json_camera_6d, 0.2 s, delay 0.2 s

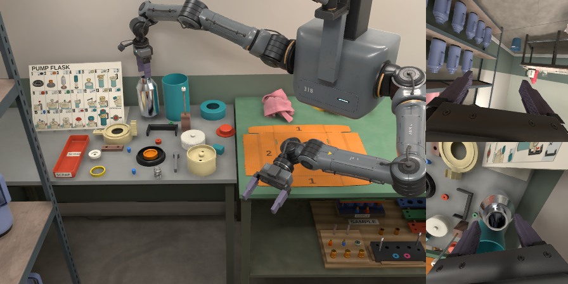R -309 -315 2054, 2 82 57, -48 -49 73, 68. L 145 183 1403, -56 75 -37, 79 33 -52, 94. Base. Camera 1876, -3 -82 -57
{"right": {"position": [-0.309, -0.315, 2.054], "rotation": [-0.875, 0.294, -0.385, -0.484, -0.489, 0.726], "gripper": 0.068}, "left": {"position": [0.145, 0.183, 1.403], "rotation": [0.266, 0.578, 0.772, 0.787, 0.333, -0.520], "gripper": 0.094}, "base": [0.000, 0.000, 0.000]}

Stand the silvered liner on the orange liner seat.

{"right": {"position": [-0.307, -0.293, 2.070], "rotation": [-0.875, 0.293, -0.385, -0.484, -0.489, 0.726], "gripper": 0.068}, "left": {"position": [0.144, 0.183, 1.403], "rotation": [0.266, 0.578, 0.772, 0.787, 0.333, -0.520], "gripper": 0.094}, "base": [0.000, 0.000, 0.000]}
